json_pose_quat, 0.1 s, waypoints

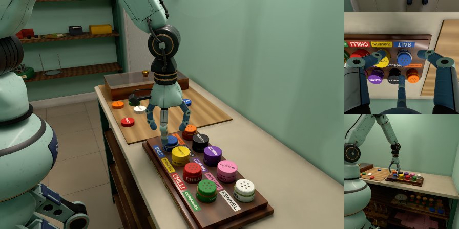R 377 -189 105, 1 -1 -100, 50 87 -1, 78, tips 0 -47 147, 41 23 147, -40 23 146. Base. Camera 136 -768 494, 36 81 -47, 91 -40 0
{"arm": {"position": [0.377, -0.189, 0.105], "rotation": [0.006, 0.257, 0.966, -0.005], "gripper": 0.078, "thumb": [0.000, -0.047, 0.147], "index": [0.041, 0.023, 0.147], "middle": [-0.040, 0.023, 0.146]}, "base": [0.000, 0.000, 0.000]}

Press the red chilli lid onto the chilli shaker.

{"arm": {"position": [0.365, -0.140, 0.105], "rotation": [0.004, 0.257, 0.966, -0.001], "gripper": 0.079, "middle": [-0.041, 0.024, 0.146]}}
